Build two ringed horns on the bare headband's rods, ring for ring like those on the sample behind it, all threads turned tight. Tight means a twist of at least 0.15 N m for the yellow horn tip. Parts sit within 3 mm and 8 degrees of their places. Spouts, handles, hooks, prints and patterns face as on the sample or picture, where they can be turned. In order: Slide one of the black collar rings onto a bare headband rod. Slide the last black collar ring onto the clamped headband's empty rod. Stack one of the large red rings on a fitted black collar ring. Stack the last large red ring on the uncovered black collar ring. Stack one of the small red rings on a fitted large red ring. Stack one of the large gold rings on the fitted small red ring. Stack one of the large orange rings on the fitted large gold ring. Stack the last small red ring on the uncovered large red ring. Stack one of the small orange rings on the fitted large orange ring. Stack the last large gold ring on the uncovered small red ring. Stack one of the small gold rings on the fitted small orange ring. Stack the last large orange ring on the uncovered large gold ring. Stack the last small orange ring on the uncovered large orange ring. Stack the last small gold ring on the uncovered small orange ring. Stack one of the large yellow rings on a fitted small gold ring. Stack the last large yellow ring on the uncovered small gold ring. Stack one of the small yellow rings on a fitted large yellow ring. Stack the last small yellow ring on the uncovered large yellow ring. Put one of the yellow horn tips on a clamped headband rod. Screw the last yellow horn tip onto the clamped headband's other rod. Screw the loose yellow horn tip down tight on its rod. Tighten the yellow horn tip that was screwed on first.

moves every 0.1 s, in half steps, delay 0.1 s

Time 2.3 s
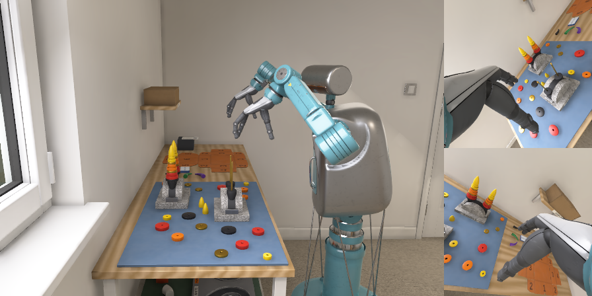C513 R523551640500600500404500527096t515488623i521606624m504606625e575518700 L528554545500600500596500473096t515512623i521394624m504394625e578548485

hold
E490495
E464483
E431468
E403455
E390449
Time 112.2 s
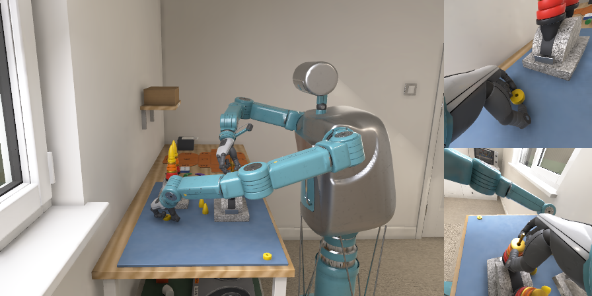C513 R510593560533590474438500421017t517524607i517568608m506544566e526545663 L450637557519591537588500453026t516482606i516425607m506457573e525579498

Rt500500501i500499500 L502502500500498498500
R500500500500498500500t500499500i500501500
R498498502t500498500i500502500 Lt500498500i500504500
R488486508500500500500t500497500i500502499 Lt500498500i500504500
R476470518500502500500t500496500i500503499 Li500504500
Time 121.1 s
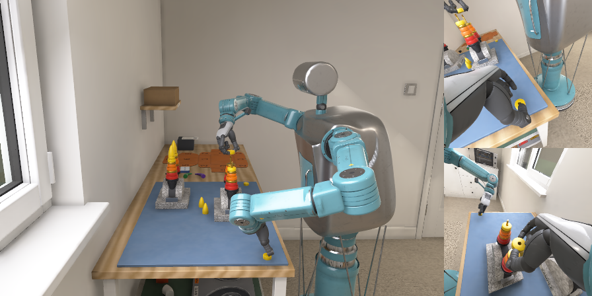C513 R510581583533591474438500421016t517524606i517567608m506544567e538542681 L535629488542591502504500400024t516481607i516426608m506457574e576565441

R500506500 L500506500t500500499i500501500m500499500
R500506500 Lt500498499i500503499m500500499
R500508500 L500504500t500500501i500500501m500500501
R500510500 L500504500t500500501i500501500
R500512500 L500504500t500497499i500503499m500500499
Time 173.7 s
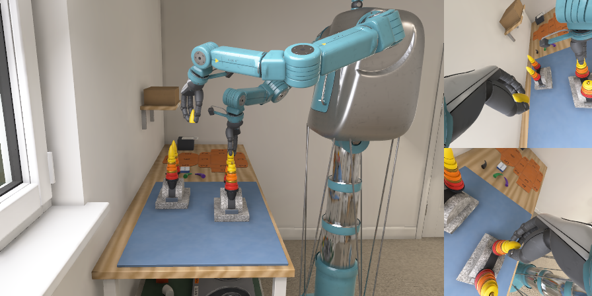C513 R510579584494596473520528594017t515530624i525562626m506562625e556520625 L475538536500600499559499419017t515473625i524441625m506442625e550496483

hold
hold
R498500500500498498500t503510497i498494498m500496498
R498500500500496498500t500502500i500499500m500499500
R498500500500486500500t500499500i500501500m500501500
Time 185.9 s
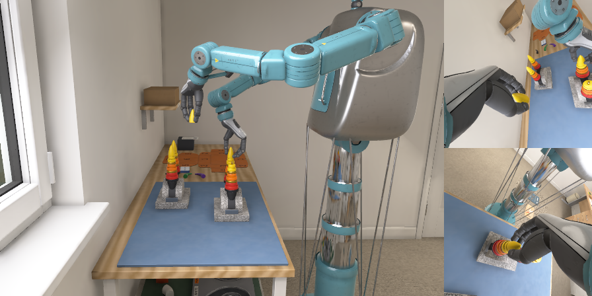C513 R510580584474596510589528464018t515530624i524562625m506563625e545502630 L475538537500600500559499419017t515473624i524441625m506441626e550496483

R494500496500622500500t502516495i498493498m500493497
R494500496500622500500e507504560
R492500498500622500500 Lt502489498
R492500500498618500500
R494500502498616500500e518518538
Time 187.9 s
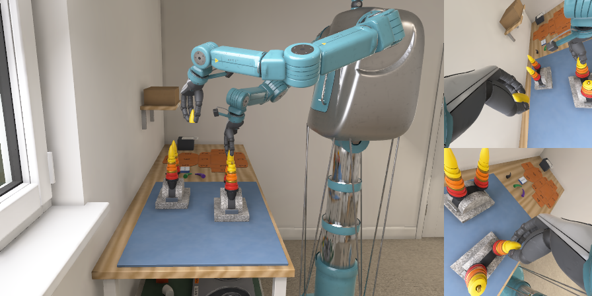C513 R509580584501596472495528596017t514530624i524562625m506563625e557520628 L475538536500600499559499419017t515473625i524441625m506441626e550495483

hold
hold
hold
Rt501509498i499496499m500495499
R500500500500496500500t500502500i500499500m500499500
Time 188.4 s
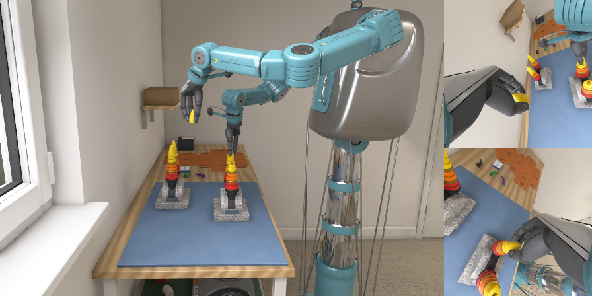C513 R509580584493596473522527594018t514530624i524562625m507563625e556520625 L475538536500600500559499419017t515473625i524441625m506441626e550496483

R500500500500488500500t500499500i500501500m500501500
R498500500498472500500t500499500i500502500m500502500
R496500500498438500500t500498500i500502500m500503500
R494500500500408500500i500503500m500503500e491492548
R494500500500402500500m500503500
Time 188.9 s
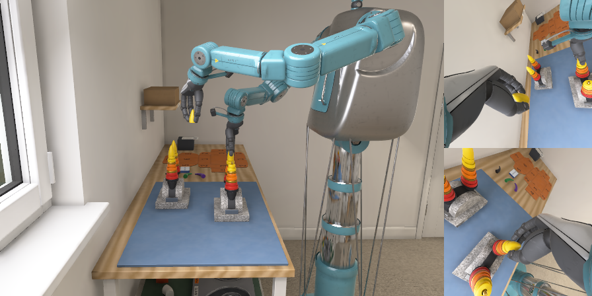C513 R509580584502596472492528596023t514527624i524565626m507565625e556520628 L475538536500600500559499419017t515473625i524441625m506441626e550496483

R496500500500414500500i500502500
R498502498500448500500
Rt501499500i500501500
hold
hold
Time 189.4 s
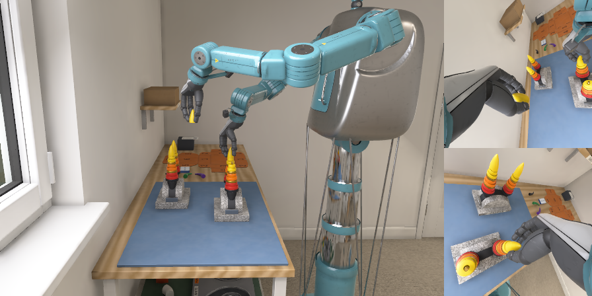C513 R509580584515596477447527580026t515526624i524567626m507567625e555518636 L475538536500600500559499419017t515473625i524441625m506441626e550495483

hold
Rt500505500i500494500m500495500
hold
Rt500505500i500494500m500495500
R500500500500502500500t500499500i500496500
R502500500500510500500t501506499i499496499m500497499
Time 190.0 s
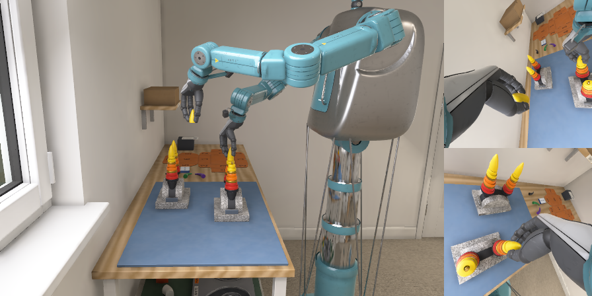C513 R509580584515596477447527581020t515529625i524563626m507564626e555518636 L475538536500600500559499419017t515473625i524441625m506441626e550495483

R502500500500524500500t501513497i499494498m499495498
R504500500500552500500t502518495i498493497m499493497
R506500502500576500500i498492497e504504464
R506500502500580500500t503517494i498491497m500491496
R504500500500568500500t502517495m500491497
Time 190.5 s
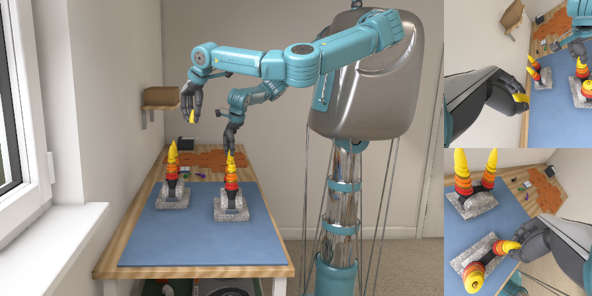C513 R509580584504596473484528595017t515530625i524562626m506563625e555519631 L475538536500600500559499419017t515473625i524441625m506441626e550495483

R504500500500542500500
hold
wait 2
Rt501509498i499495499m500496499
R500500500498498500500t500501500i500500501m500499500
Rt500499500i500501500m500501500
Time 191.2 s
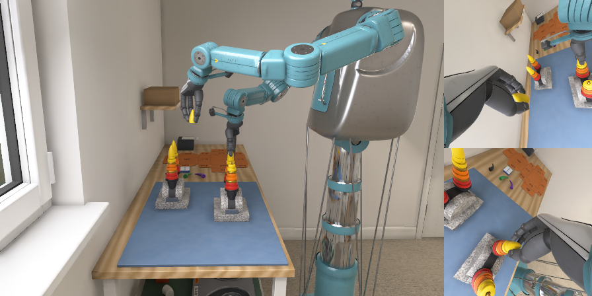C513 R509580585497596473509527596018t515530625i524562626m506562626e556519626 L475538536500600500559499419017t515473625i524441625m506441626e550495483

R500498500500498500500t500498500i500501500m500502500
R500492500500494500500t500498500i500502499m500503500
R500482500500488500500t500498500i500503500m500503500 L502502502
R500468500500478500500t500493500i500509499m500508500 L514512510500498500500
R498458502500468500500t501492500i499510500m500509500 L528526518500494500500
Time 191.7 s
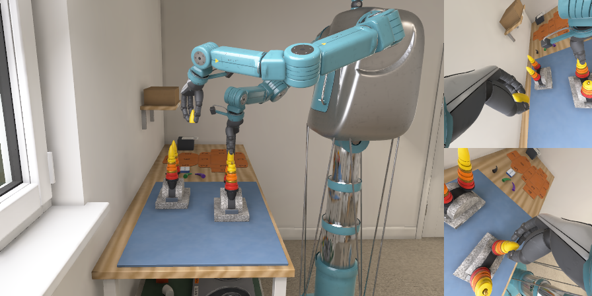C513 R509577584499596472502528596024t514527625i525565626m506566626e556519628 L476538537500600500559499419017t515473625i524441625m506441626e550496483

R498454508500464500500e480478536 L546546533500488500500
R498458518502468500500e473468548 L561562545502486500500
R493476552504482500500e475464566 L571570551502484500500t501489497i498508497
R491498586506498500500e483466580 L575572553500484500500t501487497m500504498
R491508606508508500500e497476582 L573572555500484500500t501486496i498509496m500505497
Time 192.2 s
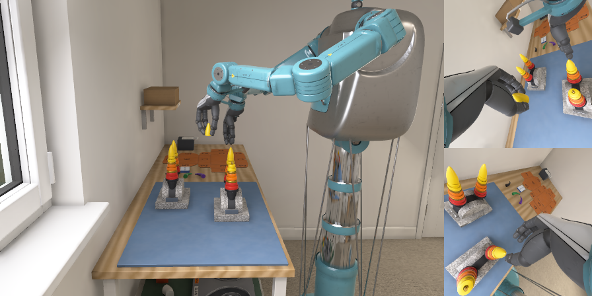C513 R509568592505597475480525595040t515519625i524574626m506574626e551513638 L490552547500600500568500427016t515473625i524441625m506441626e557504479

R491512610510512502500e509488574 L573574555500484500500t502485496
R491512608510512502500e515494568 L571574551500484500500
R493514606510510500500e517494564 L565570547502486500500i498509497
R491514606508510500500e519492560 L546562533502490500500
R491512606508510500500 L524550516500494500500
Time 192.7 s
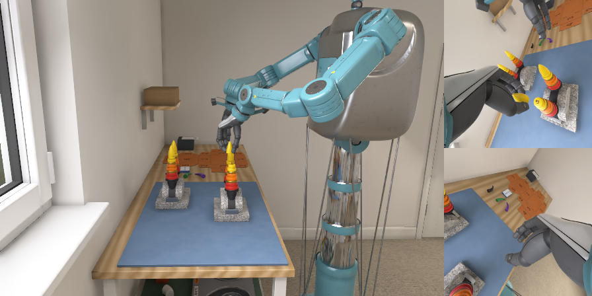C513 R506572620502598483488517598040t515519625i524574626m506574626e553509658 L508571560500600501577500437016t515472625i524441625m507441625e565518482

R491512606510512500500 L508530506
R491514606510512500500
R491512606510510500500
R491512606510510500500 L500500498
R491512606510510502500e516486536
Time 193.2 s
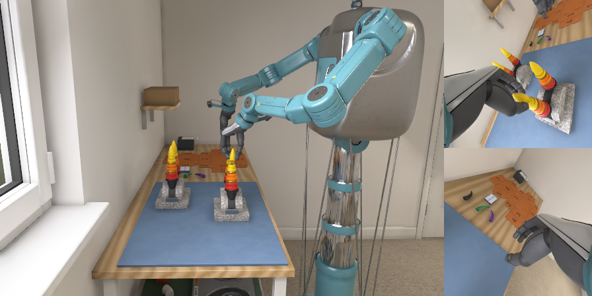C513 R504575648501600490498510600040t515519625i524574626m506574626e558508671 L509576561500600500578500438016t515472624i524441625m507441625e567521484

R491514604510510502500e514484532
R491512604510510500500
R491510598508510500500
R493508578506508500500
R495506552504506500500
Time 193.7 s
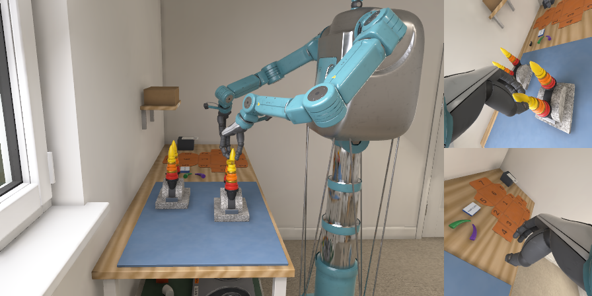C513 R501578675500600498507502600040t515519625i524574626m506574626e562505678 L509576561500600500578500438016t515472624i524441625m507441625e567521484

R498504526
hold
R500500500502500500500
hold
hold
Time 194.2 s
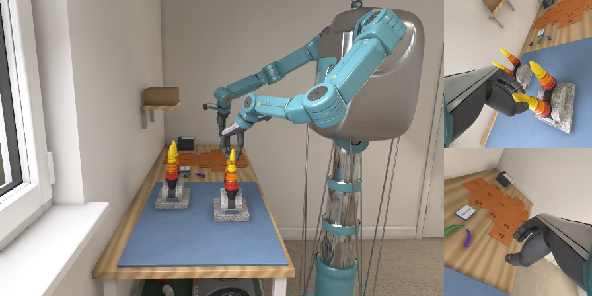C513 R501579680500600500509500600040t515519625i524574626m506574626e563504679 L509576561500600500578500438016t515472624i524441625m507441625e567521484

L498504502
L498508504
L498510504
hold
L500504500
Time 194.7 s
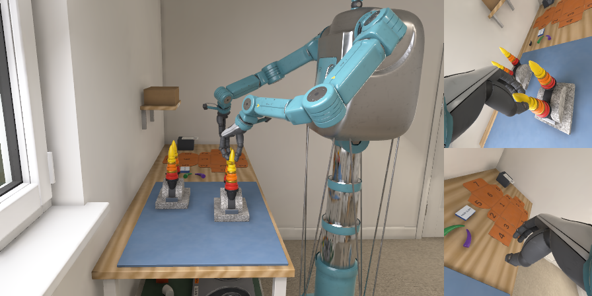C513 R501579680500600500509500600040t515519625i524574626m506574626e563505679 L509577561500600500578500438016t515472624i524441625m507441625e567522485

L500506500
L500506500
L500506500
L500508500
L500508500
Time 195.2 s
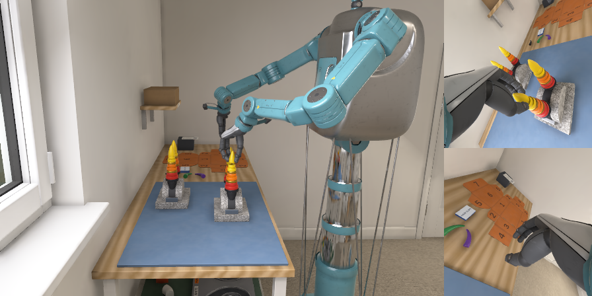C513 R501579680500600500509500600040t515519625i524574626m506574626e563505679 L509579561500600500578500438016t515472624i524441625m507441625e568522485

hold
hold
hold
L502502500500524500500
L502502502500552500500
L502502502500572500500
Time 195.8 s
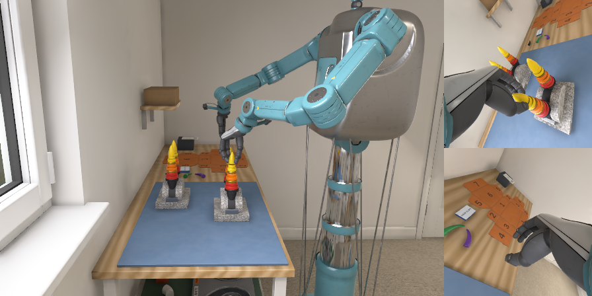C513 R501579680500600500509500600040t515519625i524574626m506574626e563505679 L509580561500600500575500433016t515472624i524441625m507441625e567521485

L502502500500580500500
L502502500500584500500m500504499
L502502500500588500500
L502502500500594500500
L504502500500598500500
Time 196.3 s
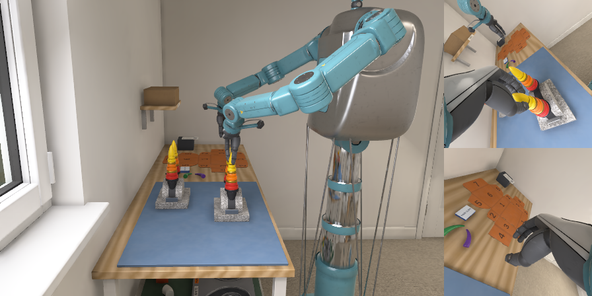C513 R501579680500600500509500600040t515519625i524574626m506574626e563505679 L509580562500600500514500401016t516472624i524441625m507441625e557512488

L504502500500598500500
L502502500500592500500
L502500500500572498500
L502500500498540498500
L502502500498514500500t500485496
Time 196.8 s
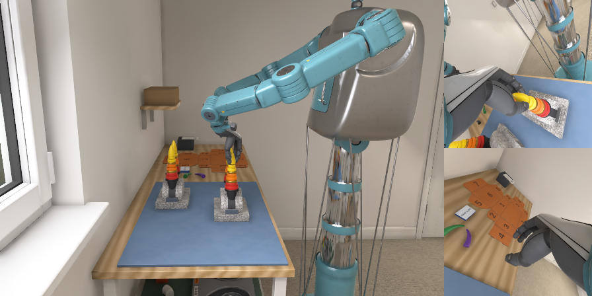C513 R501579680500600500509500600040t515519625i524574626m506574626e563505679 L510580562500600501439501421016t516472624i524441625m507441625e549508512

hold
hold
Lt500488497i498508497
L502500500500496500500t500495499i499503499m500502499
L502500500498488500500t501500500i500499500m500499500
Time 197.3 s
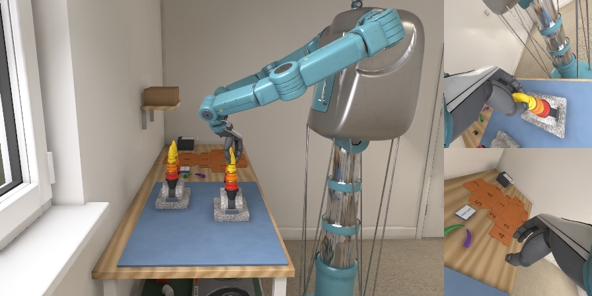C513 R501579680500600500509500600040t515519625i524574626m506574626e563505679 L510580562500600500434500425016t515472624i524441625m507441625e549507515

L500502500496474502500t501501500
L498502500492442504500t501501500i500498500m500498500
L498500500490412506500t501502500i500498500m500498500e523514398
L498498500488400504500t501503500i500496500m500496500
L498498502488400502500m500497500
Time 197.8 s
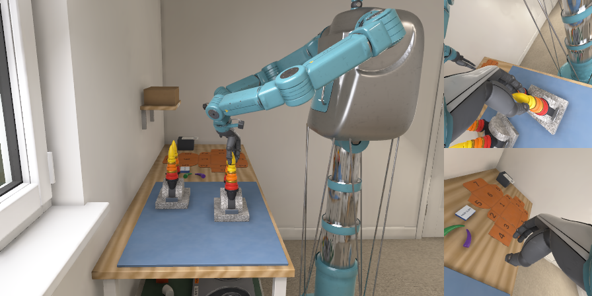C513 R501579680500600500509500600040t515519625i524574626m506574626e563505679 L509580562498600494468494406022t516475625i524438625m507438626e552510500

L496498502488404500500t500501500m500497499e521508456
L496498502490404496500t500499500m500499500
L496498502490402494500t499498500i500498500m500497500
L496498498490396492500t499498500
L496498498490390490500t499498500
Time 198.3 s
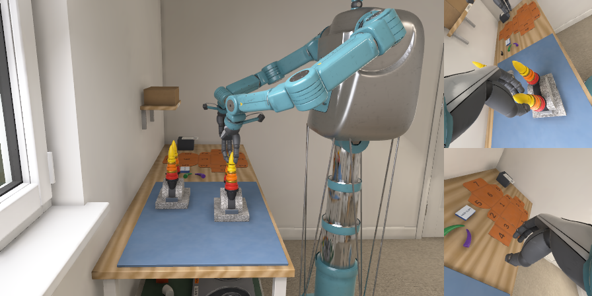C513 R501579680500600500509500600040t515519625i524574626m506574626e563505679 L509579561509598485551483416026t516476625i524435625m507434625e556512490

L494498496492386490500
L494498496494384490500
L498500494498384494500e508524542
L500502494498384498500
L502502494498386500500
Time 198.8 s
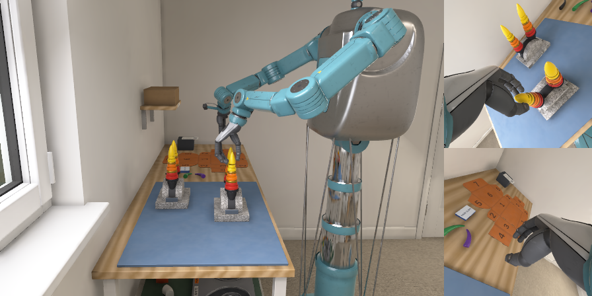C513 R501579680500600500509500600040t515519625i524574626m506574626e563504679 L509579561527596500596473498026t515474625i524433625m507432625e559518498

L504500494500386500500
L506500496500386500500e507518558
L506500496500386498500
L506500498500386498500
L506502500498388500500
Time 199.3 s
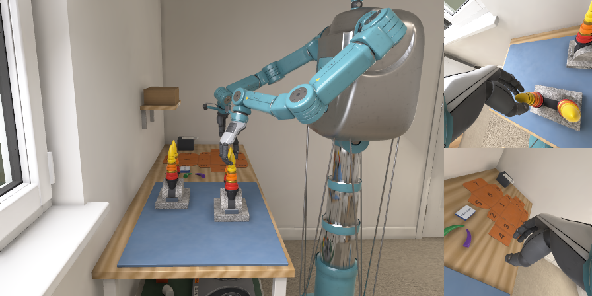C513 R501579680500600500509500600040t515519625i524574626m506574626e563505679 L509579560515596524552472581026t515474625i524433625m507432625e561524512

L508502502498400500500e493488548
L506500500498418500500e482478524
L502498498500452500500
L500500500500482500500
hold
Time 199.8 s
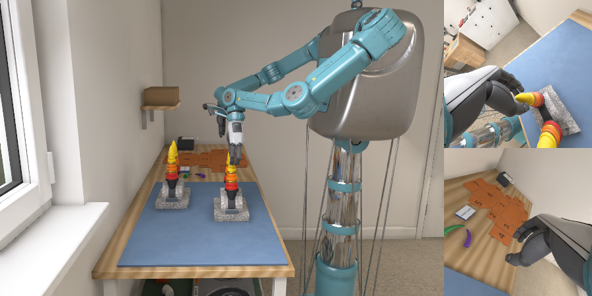C513 R501579680500600500509500600040t515519625i524574626m506574626e563505679 L510579560494596527479472594026t515474625i524433625m507432625e560522522

hold
hold
Lt500498500m499501500
Lt500494500i500505500m499505500e494494494
L500500500500502500500m500505500
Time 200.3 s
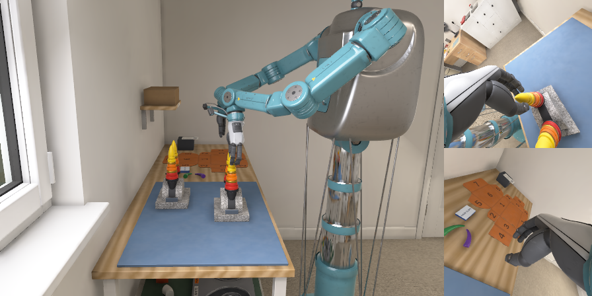C513 R501579680500600500509500600040t515519625i524574626m506574626e563505679 L510579561494596527478472594025t515473625i524433625m506433625e560522523

Lt500497500m500505500
L500500500500502500500t500500499i499500500m500505500
L500500500500512500500t500494498i499502499m500502499e494494488
L498500500500530500500t501488497i499505499m500503498
L496500500502566500500t501485497i499506499m500504498
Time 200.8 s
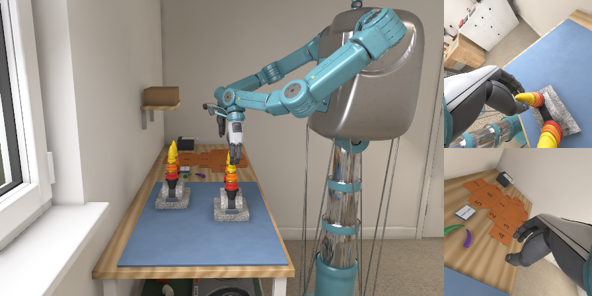C513 R501579680500600500509500600040t515519625i524574626m506574626e563505679 L510579561495596527485472595019t515471624i524437625m506438626e559521521

L494500498502598500500t501487497
L492500500500614500500i499506498m500505498e489488438
L492500502500616500500e487480438
L494500504500616500500t501487496i499507498m500506497
L494500504502616500500t501485496i499508498m500507497
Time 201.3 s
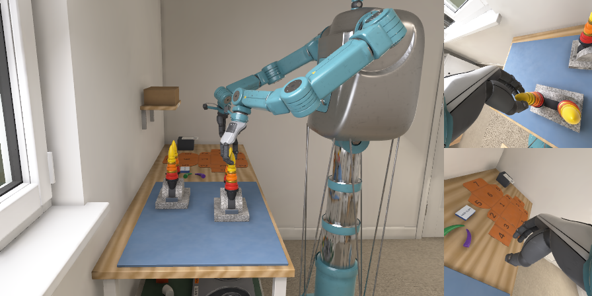C513 R501579680500600500509500600040t515519625i524574626m506574626e563505679 L509579560518596520565473571018t515470625i524437625m506437625e556518509

L496500506502616500500t501487496i499507498m500506497
L496500508500618500500t500488497i499506498m500505498
L498500508500618500500
L500500508500616500500
L502500508502616500500t501487496
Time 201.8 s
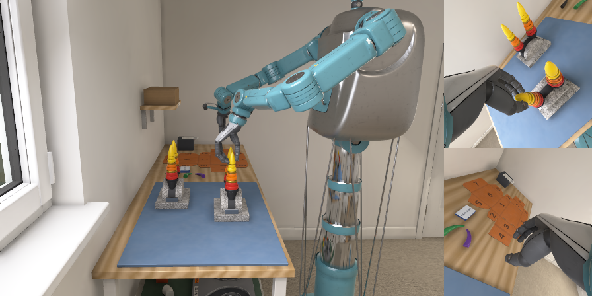C513 R501579680500600500509500600040t515519625i524574626m506574626e563505679 L509579561527596494594473479018t515470625i524437625m507437625e555513496

L504500506502618500500t501486495i499507498m499506497
L506500506500618500500t502484495m499507497
L506500506500618500500t502484495i499508498
L508500504500618500500
L508500502500618500500
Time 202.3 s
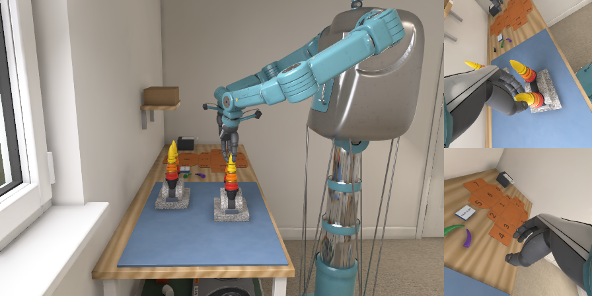C513 R501579680500600500509500600040t515519625i524574626m506574626e563505679 L509579561508596474529473408017t515470624i524437625m506437625e551507495

L508500500500618500500
L508500500500618500500t501489497i499506498m500505498e483486554
L508500498500618500500
L508500496498618500500t502487497
L506500494498618500500t501488497
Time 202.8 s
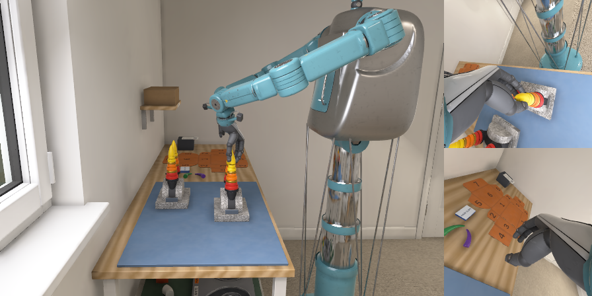C513 R501579680500600500509500600040t515519625i524574626m506574626e563505679 L510579562481596480435473429017t514470624i524437625m506438625e547504507

L504500494500618502500t502486496
L504500492500618502500t502484496i499507498m500506498
L502500492500616502500t502483495e494484534
L500500492498606500500e494482524
L500500494498590500500e496488514
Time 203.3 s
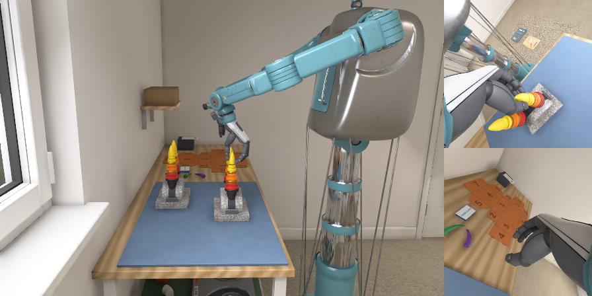C513 R501579680500600500509500600040t515519625i524574626m506574626e563504679 L510579561473596507406472519017t515470625i524438625m506438625e546501519

L500500496498554500500t501488497i499505499m500504499
L500500498500520502500t501486496i499506498m500504498
L500500498t501484496i499507498m500505498
L500500498500500500500t501483495i499508498m500506498
hold
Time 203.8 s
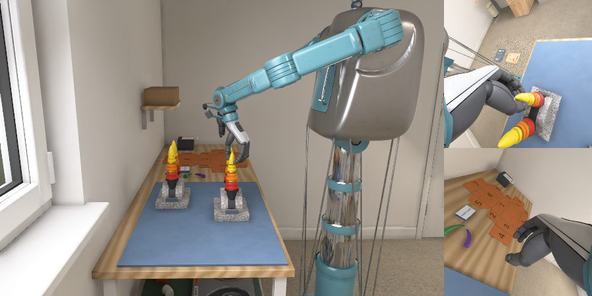C513 R501579680500600500509500600040t515519625i524574626m506574626e563505679 L510579561476596515417472549017t515470625i524438625m506438625e545500521

hold
Lm500506497
Lt500491498i499504499m500503499
L500500498500498502500t501500500i500499500m499500500
L500500498500492502500t500501500m500499500
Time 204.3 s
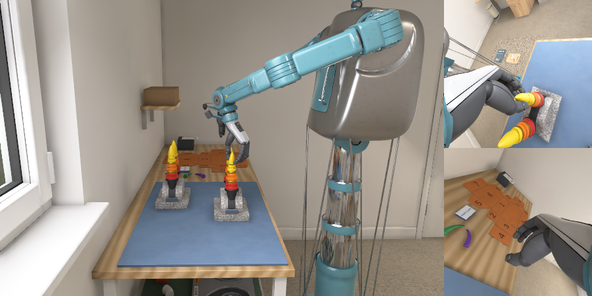C513 R501579680500600500509500600040t515519625i524574626m506574626e563505679 L510579561477596514417473549018t515471625i524437626m506438625e546500521

L500500500500482500500t500501500i500498500m500498500
L500500502500456500500t500501500i500498500m500497500
L500500504500418500500t501502500i500497500m500497500
L500500506500390500500t501504500i500496500m500496500
L500502508500380500500t501503500i500497500e502508466
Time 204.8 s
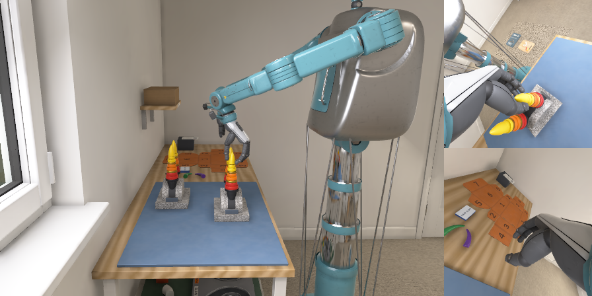C513 R501579680500600500509500600040t515519625i524574626m506574626e563505679 L510579561472596503404472510024t515474625i524434626m506435625e546501520

L498500508500380500500t500500499i500499500
L496500506500380500500
L496500504502380500500
L494500502502380500500e509508436
L494500502500380500500
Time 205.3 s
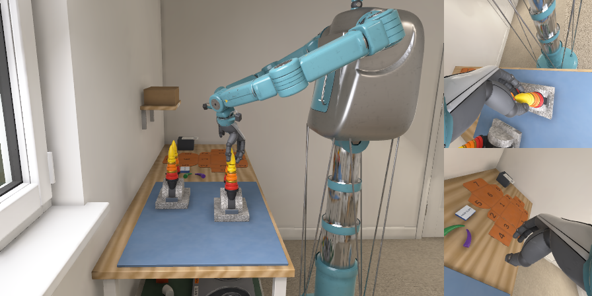C513 R501579680500600500509500600040t515519625i524574626m506574626e563505679 L510579562484596477446472420027t515474624i524432626m506432625e547504508

L494500502500378498500
L496500500502380498500
L494500498502382500500
L496500498500384500500
L496500498500384500500
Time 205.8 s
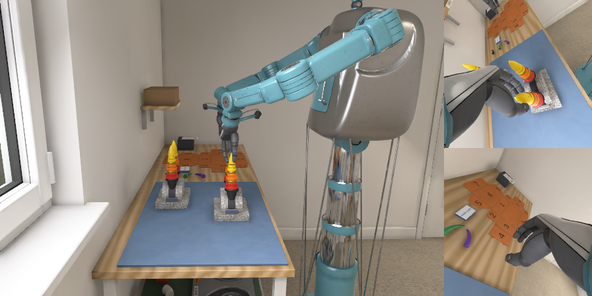C513 R501579680500600500509500600040t515519625i524574626m506574626e563505679 L509579561512596475543473414027t515474624i524432626m506432625e550506495

L496500496500384500500
L496500494502382500500e512524508
L498500494500380500500
L500500494500378500500
L502500494500378500500
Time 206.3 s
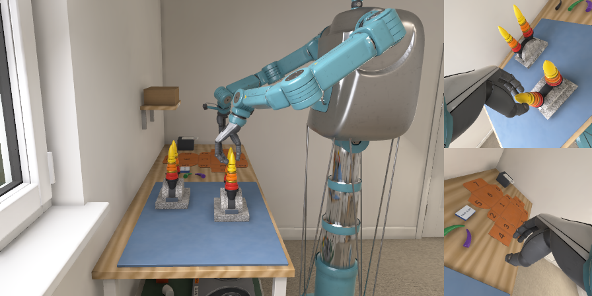C513 R501579680500600500509500600040t515519625i524574626m506574626e563504679 L509579561528596499596472495027t515474624i524432626m506432625e554511496

L502500494500378500500e507526550
L504500496498380500500
L504500496498380500500
L506502498500380500500e509518564
L508502498500378500500
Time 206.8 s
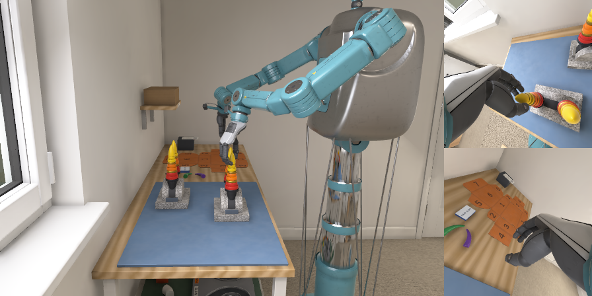C513 R501579680500600500509500600040t515519625i524574626m506574626e563504679 L509579560514596524549472582027t515474624i524432626m506432625e557519508

L508502500498384500500
L508502500498396498500e501498550
L506500502500420500500e492488530
L500498500500456500500
hold
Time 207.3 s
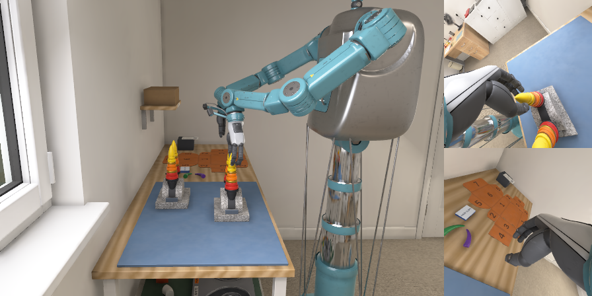C513 R501579680500600500509500600040t515519625i524574626m506574626e563505679 L510579561490596527467472590027t515474624i524432626m506432625e558520521

L500500500
hold
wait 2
Lt500496500i500505500m501505500
Li500506500
Lt500496500i500506500m500505500
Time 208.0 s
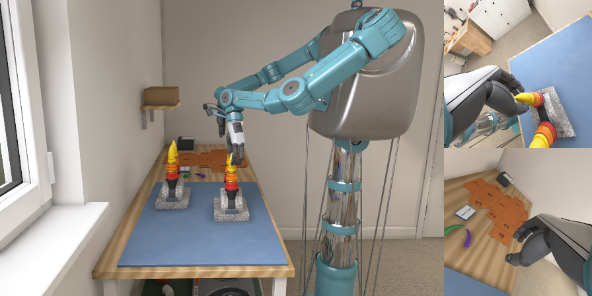C513 R501579680500600500509500600040t515519625i524574626m506574626e563504679 L510579561490596526465472590023t515473624i524435626m506434626e557519522

L500500500500504500500t500501500m500506500
L500500500500514500500i499501500
L498500500500530500500t500499499i499503499m500501499
L494500500500564502500t500491498i499505498m500502498
L492500500500598502500t501486497i499508498m499504498e491494450
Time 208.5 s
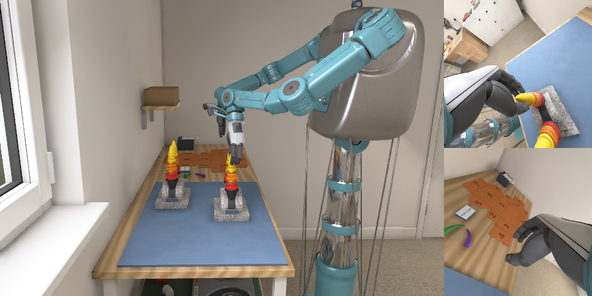C513 R501579680500600500509500600040t515519625i524574626m506574626e562504679 L510579560494596527480472594020t515473624i524437626m507439626e557519521

L492500500500614500500t501486497i499509498m500505498e489488440
L492500502500616500500t501486496m500507497e489484440
L494500504500616500500i498509497e491482440
L496500506502616500500
L496500506500618498500t502486496
